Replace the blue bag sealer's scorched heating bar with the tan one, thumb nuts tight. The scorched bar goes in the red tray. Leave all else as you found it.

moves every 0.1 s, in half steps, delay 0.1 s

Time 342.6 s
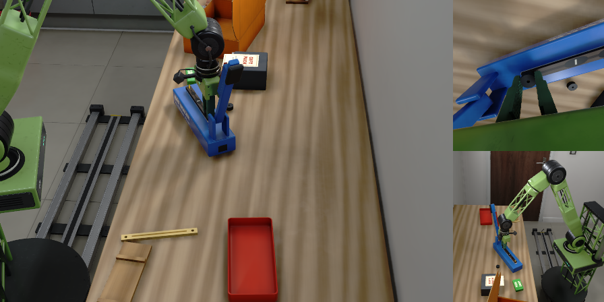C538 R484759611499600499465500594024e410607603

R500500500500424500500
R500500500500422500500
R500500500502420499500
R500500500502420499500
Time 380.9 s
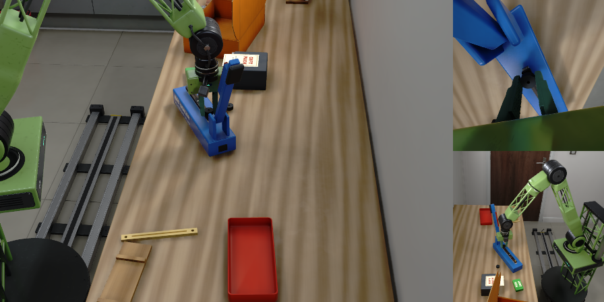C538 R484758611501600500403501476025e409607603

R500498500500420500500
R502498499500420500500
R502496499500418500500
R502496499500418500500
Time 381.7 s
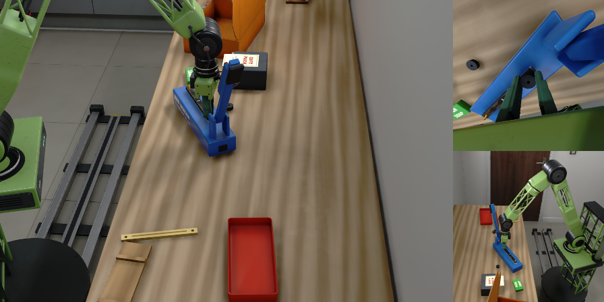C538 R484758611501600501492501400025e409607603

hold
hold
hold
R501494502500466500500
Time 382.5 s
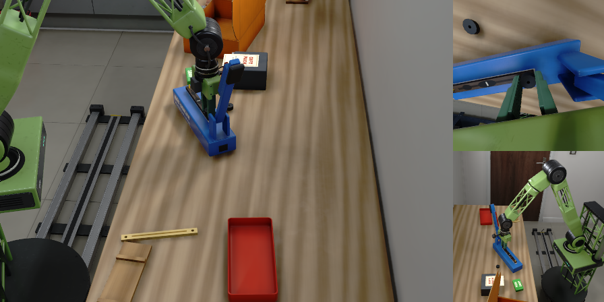C538 R484758611500600501551501414025e409607603

R500494500500420500500
R500494500500420500500
R500494500500420500500
R500494500500430500500
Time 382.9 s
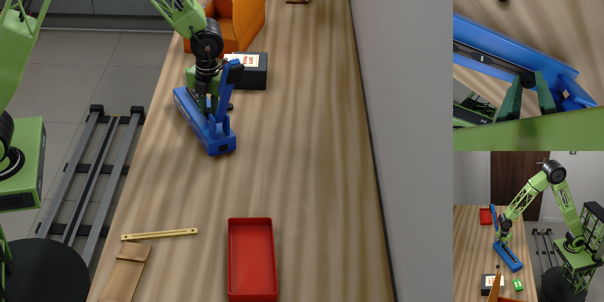C538 R484758611500600501591501459025e410607603

R498496501500460500500
hold
hold
R500490500500500500500
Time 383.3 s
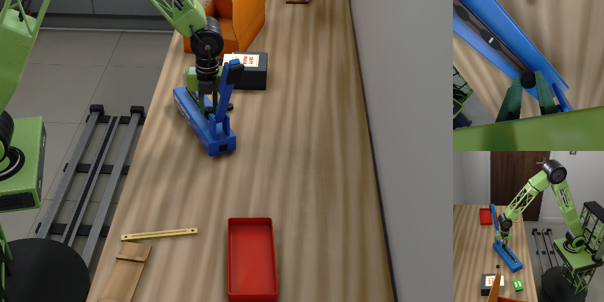C538 R484758611500600501600500491025e409607603

R500478500
R500462500500498500500
R509452506500494500500
R537458525500490500500
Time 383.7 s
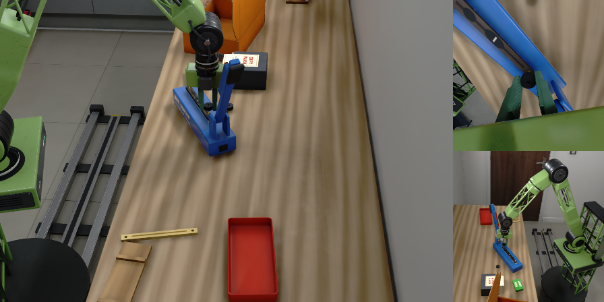C538 R484753611500600501600500492025e406605603

R571476548500488500500
R590500561500486500500
R587518560500486500500
R559560541500486500500
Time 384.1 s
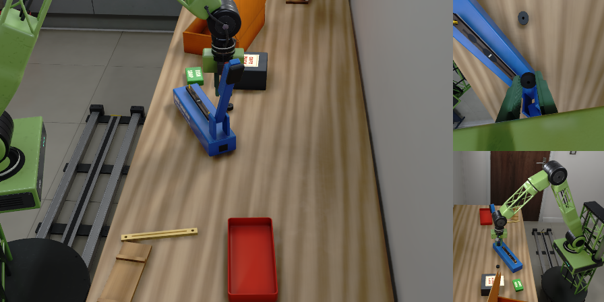C538 R497747620499600500600501501025e411608607

R528598519502484499500
R509604506500486497500
R501594502500488497500
R498570501500492500500
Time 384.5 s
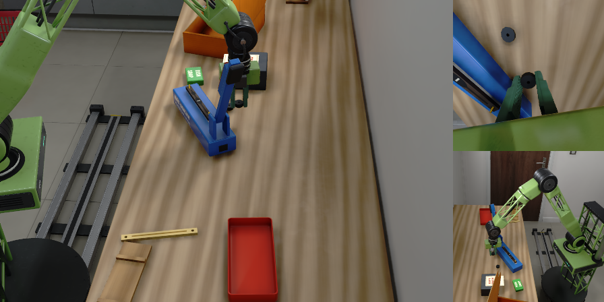C538 R506765626499600500599501512025e427619612

R499544498500496500500
R500526500
R500516500
R500510500
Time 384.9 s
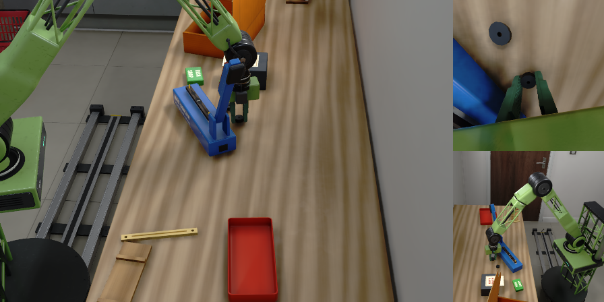C538 R506776626500600500599500516025e434624613

hold
hold
R499502498500500500511
hold
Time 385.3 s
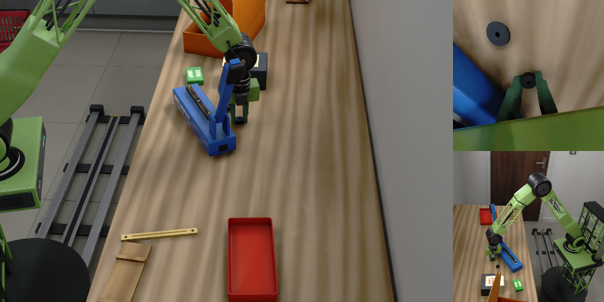C538 R506777626500600500599500516025e434624613

hold
hold
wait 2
R500490500
R500476500
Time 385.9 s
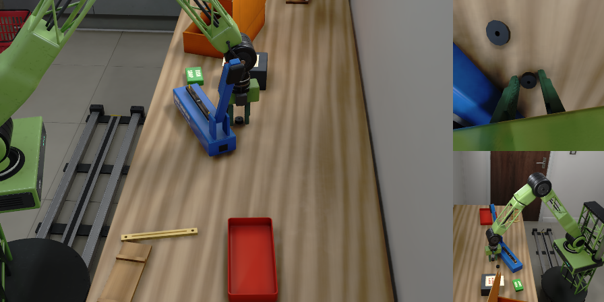C538 R506777626500600500599500516036e434624613

R500462500497498500500
R502452499493496497500
R502428496487492495500
R498406494483488493497
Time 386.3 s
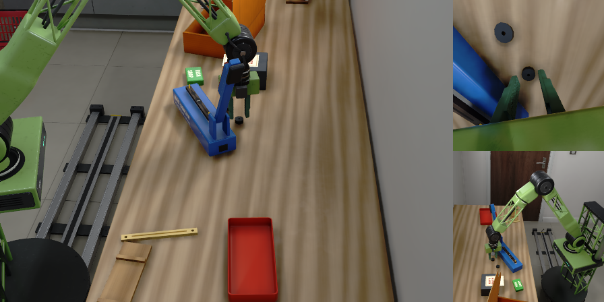C538 R506770626501600498598500518036e429620613

R482398496477486492500
R460408499473484493496
R426442506473484493500
R400478508475486493500
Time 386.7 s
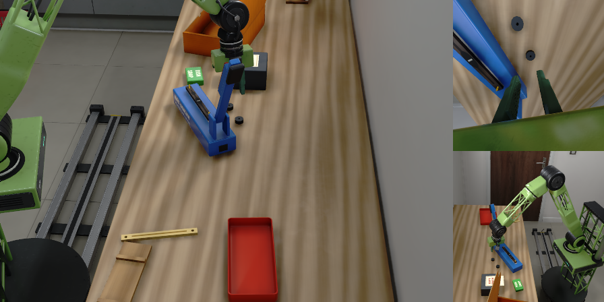C538 R502749625507598482596498528032e413610616

R397498510477486495500
R411504510479488495500
R445512505486492498500
R476520500490496500500
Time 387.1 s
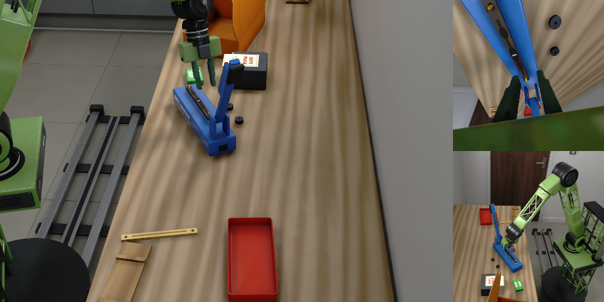C538 R481746627515593466592499538032e398603621

R493516500
hold
hold
hold
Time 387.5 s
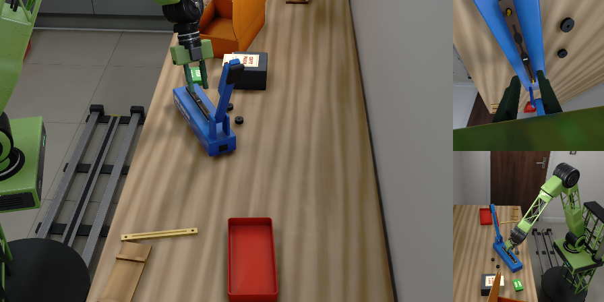C538 R478749627516591463592500540032e398604623

R500510500
R502522499
R502534499
R500540500
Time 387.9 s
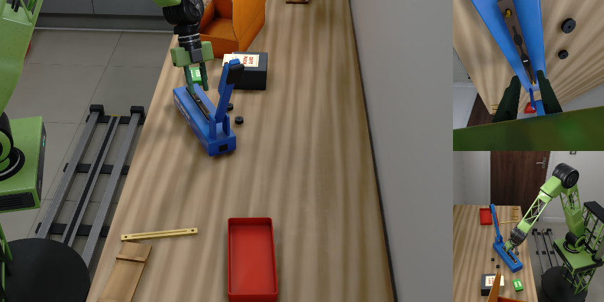C538 R478751627516591463592501540032e399604623

R500536500
R500530500
R500520500
R500512500
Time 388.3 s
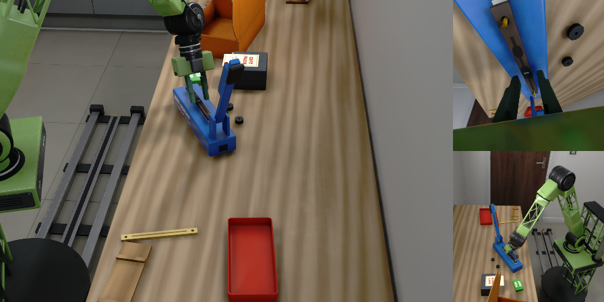C538 R478759627516591463592500540032e405608625

hold
hold
R501500502500500500477
hold
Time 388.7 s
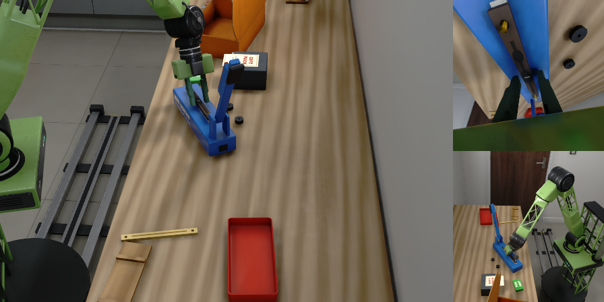C538 R478761627516591463592500540032e406608626

R500500500
hold
hold
hold
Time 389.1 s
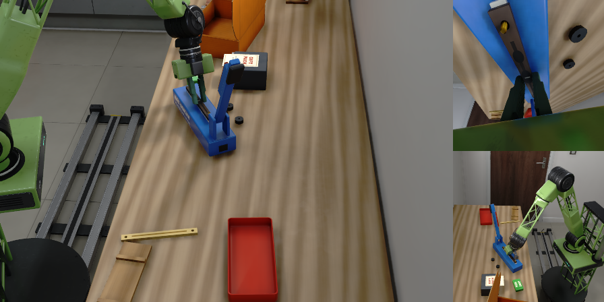C538 R478761627516591463592501540016e406608626

hold
hold
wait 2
R500488500
R500474500
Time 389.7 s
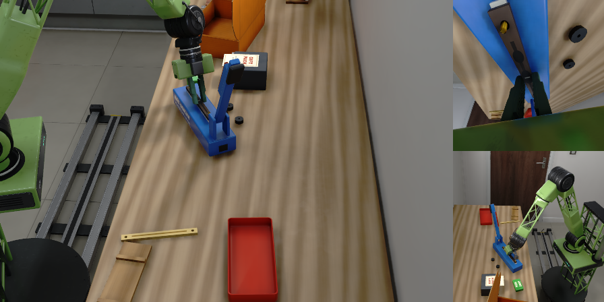C538 R478761627516591463592501540015e406608626

R500464500
R499462498
R495450496500498500500
R487434495500494500500
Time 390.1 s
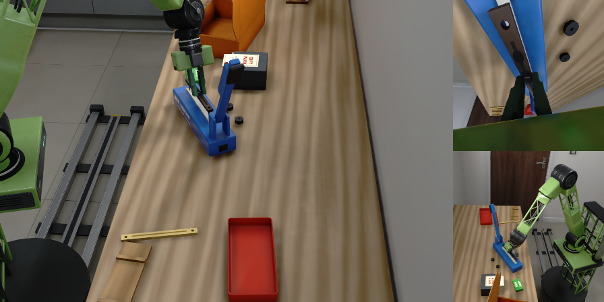C538 R478753627516591463592501540015e401605624

R467424489500484500500
R451424483500476500500
R454440484500480500500
R471464491501488502500
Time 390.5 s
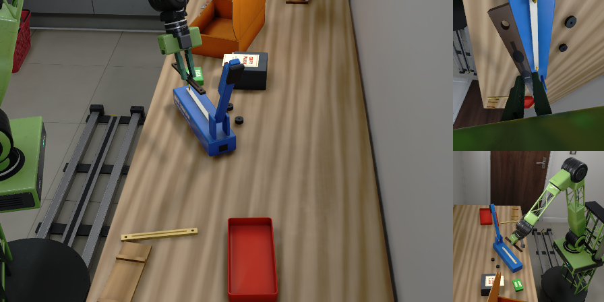C538 R470736624521591465586500552015e384597617

R489486495501494502500
hold
R500502500
hold
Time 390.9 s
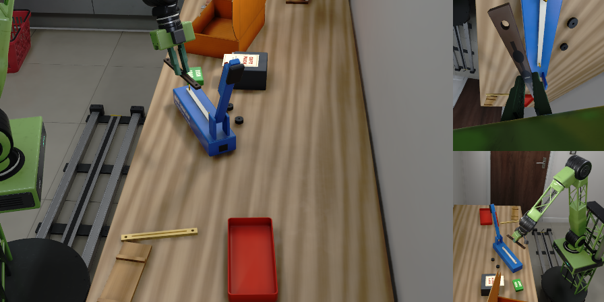C538 R467733623522592467583500555015e376594614

hold
B500501494
B501503483
B502506470
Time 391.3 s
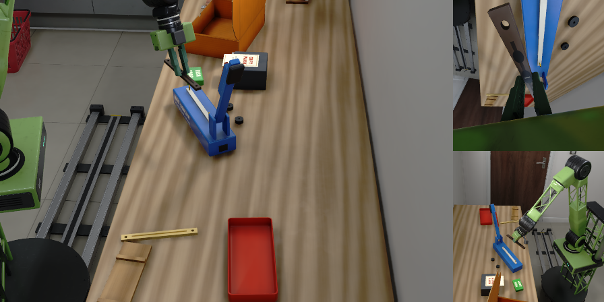C538 R467733623522592467584500555015e377595614

B502509459
B502511449
B502513441
B502514434
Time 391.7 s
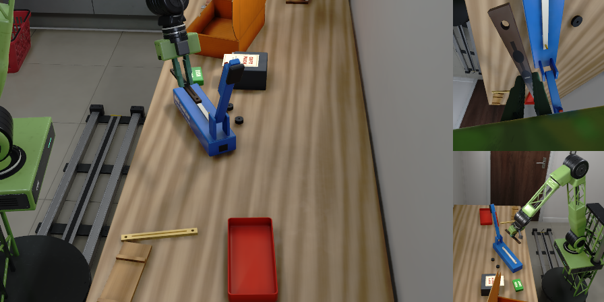C538 R471734605517592464591500542015e379595609

B502516428
B501517425
B499517423
B498517424
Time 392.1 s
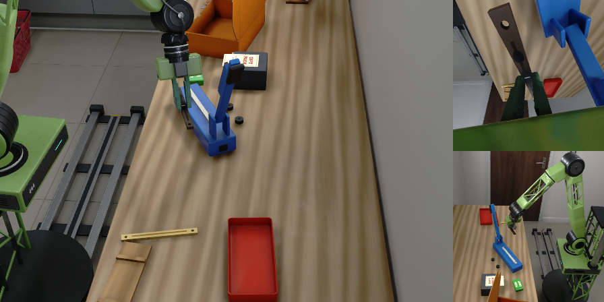C538 R469734577508592461598500521015e381595602

B498516426
B498515431
B497513437
B496511446
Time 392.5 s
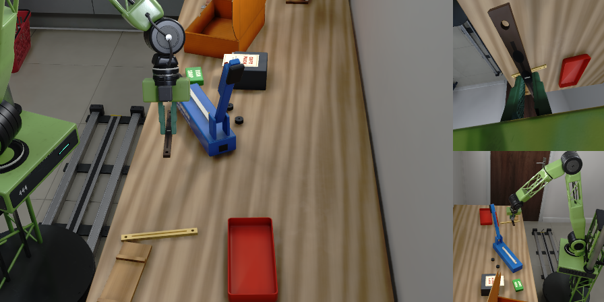C538 R461734551500592461600500499015e380595594

B497509455
B497507465
B498504477
B499502489
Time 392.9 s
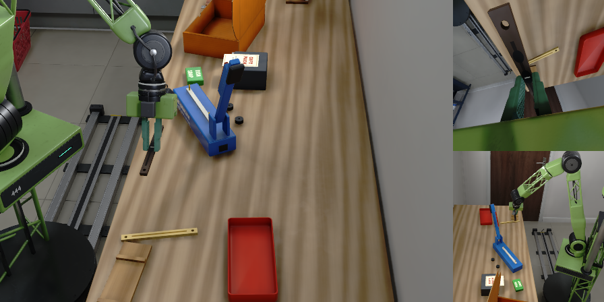C538 R452734536495592461599500486015e378595589

hold
hold
hold
hold
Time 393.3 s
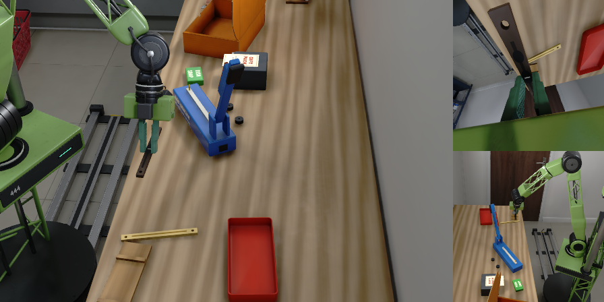C538 R451734535494592461599500485015e377594589

R510502490
R525506480500498500500
R545512463500496500500
R563516447499496498500
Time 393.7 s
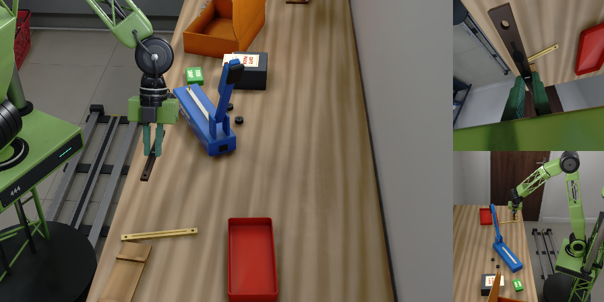C538 R454734533494592461599500486015e380595587

R580522433500494500500
R587524426500494500500
R589526422499494498500
R590528423497492500500
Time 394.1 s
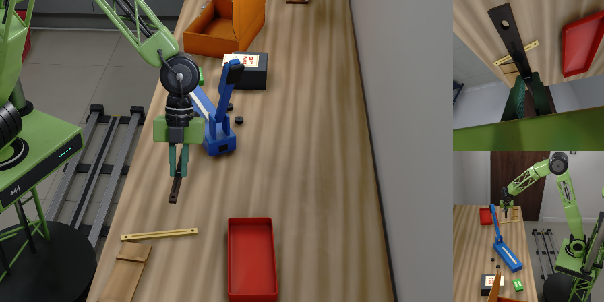C538 R472739517495592461600501490015e394602578

R590530423497492500500
R590532423499492498500
R589536424499494498500
R585536427498494497500
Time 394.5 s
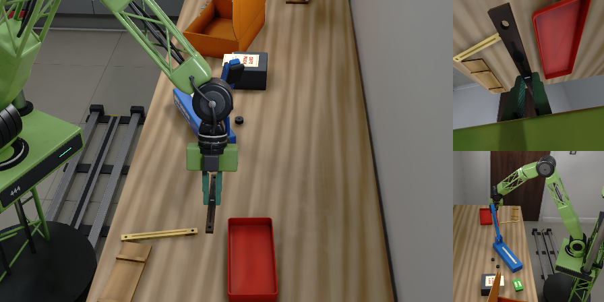C538 R491746500497592460600501496015e411613566

R580536433499494498500
R570530440499494498500
R552522456
R531512475499496498500
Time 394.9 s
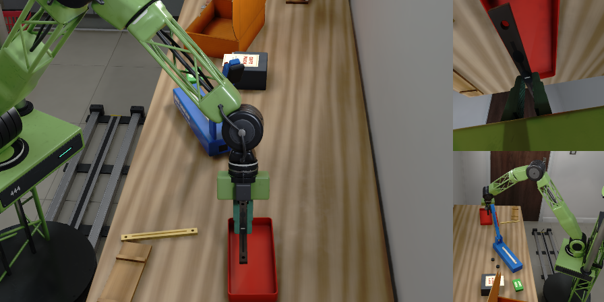C538 R508753486499592460600500499015e425625556

R513502491
hold
R500500500
hold
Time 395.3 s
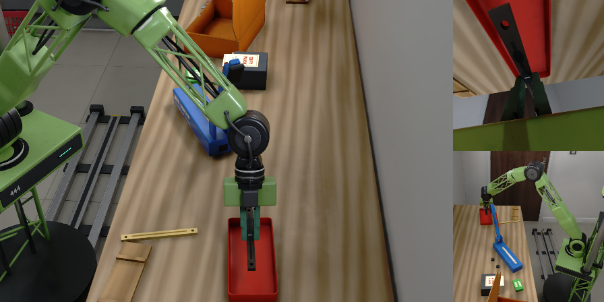C538 R510754484501591460600500501015e427628554

hold
hold
R500514507
R502532513498502501500
R504560519
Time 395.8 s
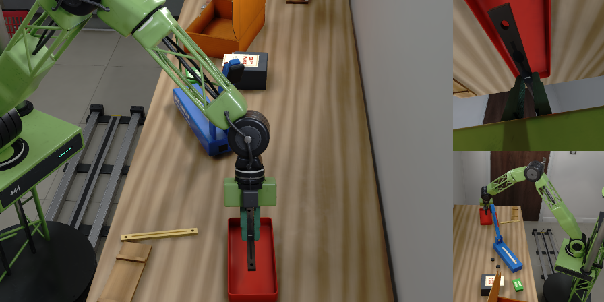C538 R510755485501592460600500501015e428629554

R503580522
R500574514
R499556506
R500534500
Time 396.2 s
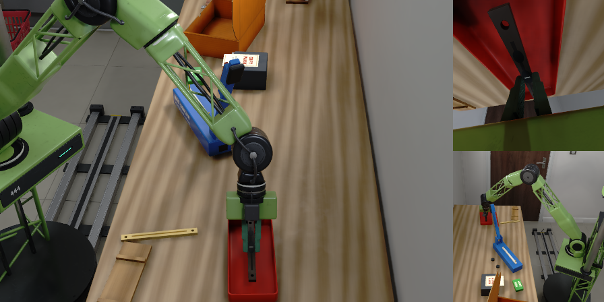C538 R511770489500591459600500500015e435635553

R503520500
R500508500
hold
hold
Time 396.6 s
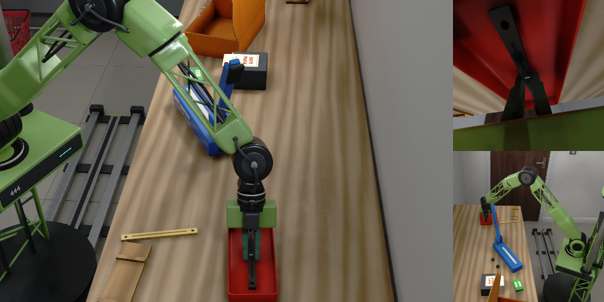C538 R511775489500591459600500500015e437637552

R500500500
R500500500499502498510
R500500500497502500507
R500500500498500501500
hold
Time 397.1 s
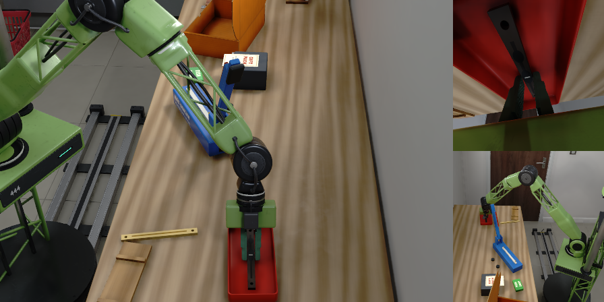C538 R511775489500591458600500499024e437637552

R500500500
hold
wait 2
R500488500
R500472500
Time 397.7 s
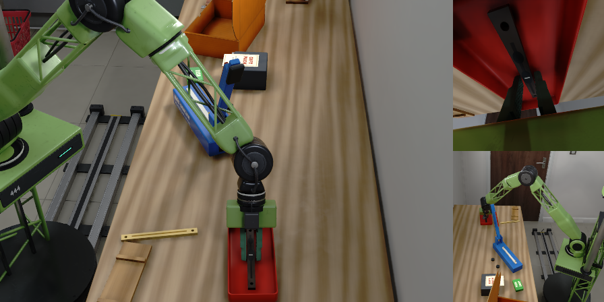C538 R511775489499591458600500499022e437637552

R498450501500504497500
R494438502503512493500
R485440506504534482500
R475456510508556470503
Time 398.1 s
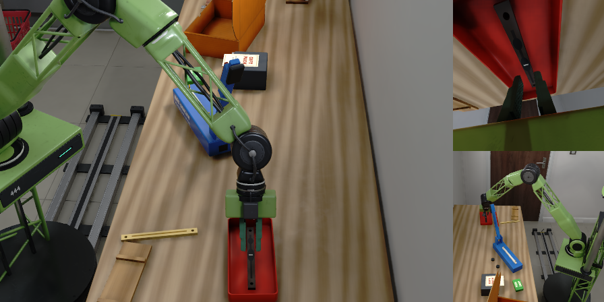C538 R511766489500591459600498495022e432632554

R472472513510568466500
R469478512512570465500
R472482513513570466500
R470482514514570468500
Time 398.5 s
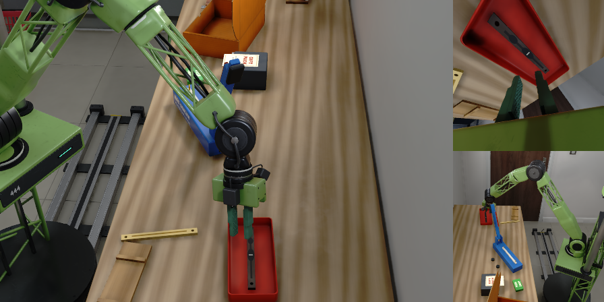C538 R505758492505593464583477450025e424625556

R470484514514570468500
R469482512515572470503
R470484514516572471500
R472486513517572473500
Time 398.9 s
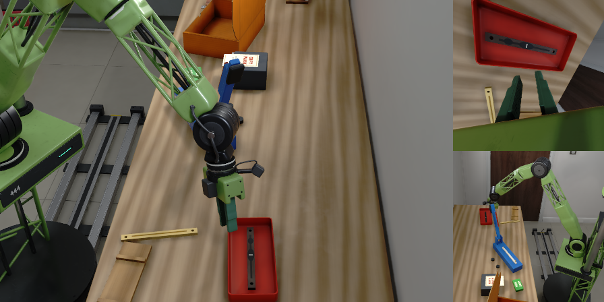C538 R498754494510595470538469413027e416619557

R470488514519572474500
R470490514519572474500
R470492514520572476500
R472494513523570477500
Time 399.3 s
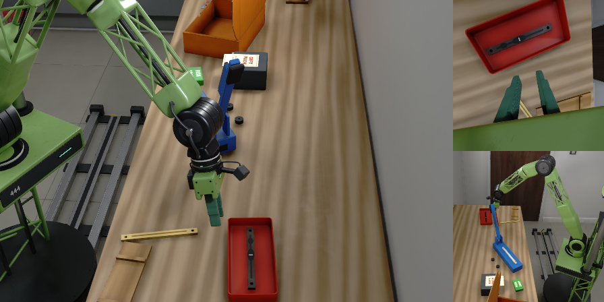C538 R493752497514596475487477403028e408614558

R472496513523570477500
R470496514522572479500
R470500514523572481500
R472504513526572481503
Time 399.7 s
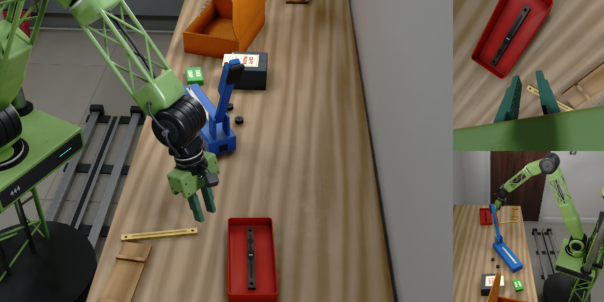C538 R485750500520596482431501428028e402611558

R470504514526572481500
R469506512527572483500
R469508512528570485500
R472512513530570486500
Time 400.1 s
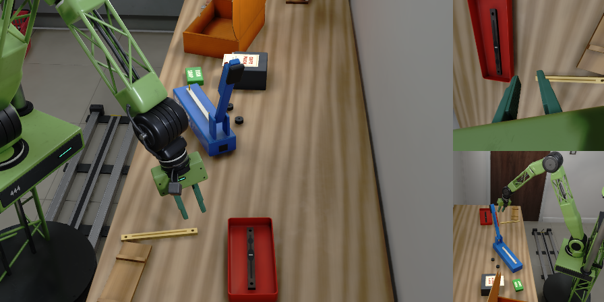C538 R479751503526596488405523478031e396608558

R472512513530572486500
R470514514531572488500
R470516514532570490500
R472518513533568491500
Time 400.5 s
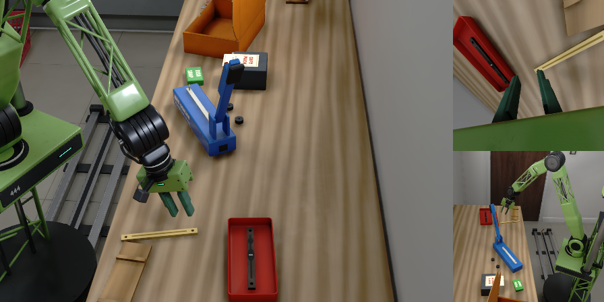C538 R473754506531595494412531536031e393607556

R469516512533570491500
R470516514534570493500
R470516514535568494500
R472516513535566494500
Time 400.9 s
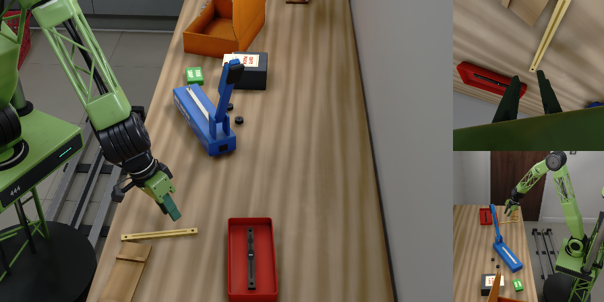C538 R466758509536593500447521582031e390607554

R477512512529554496500
R483510507522540499500
R492506503512520499500
hold
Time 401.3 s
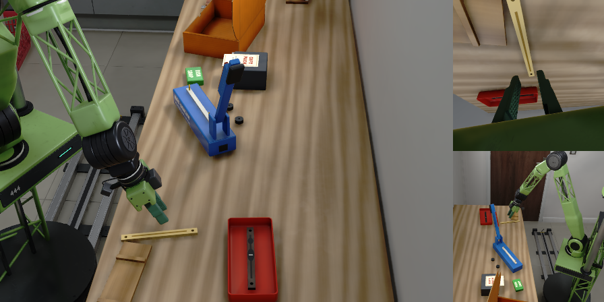C538 R461760511540592504483503598031e388607552

R498500501500500500500
hold
R500502500500500500497
R500514500
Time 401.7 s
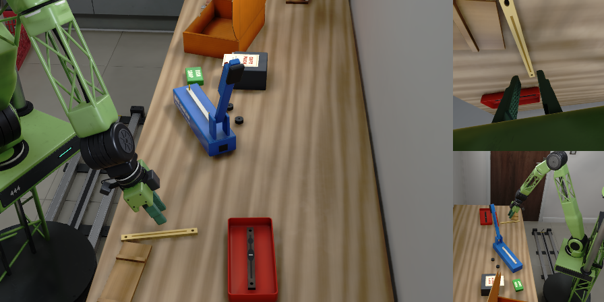C538 R461761512541591505489500599031e388607552

R500528500501500502497
R500542500
R500550500
R500550500
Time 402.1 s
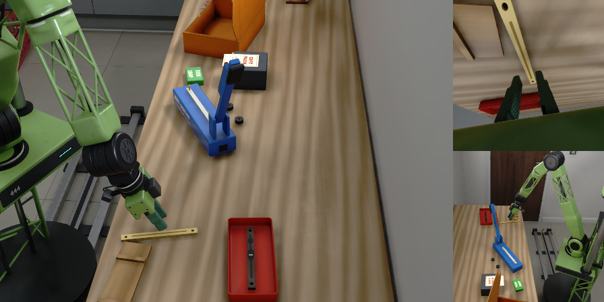C538 R461768512540592505489499599027e391609548

R500542500
R498528501
R500516500
hold
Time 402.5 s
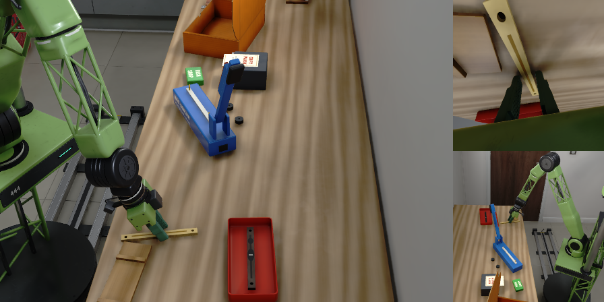C538 R461776512540592505489499599027e397614543

R500502500
R498500501500500500482
hold
hold
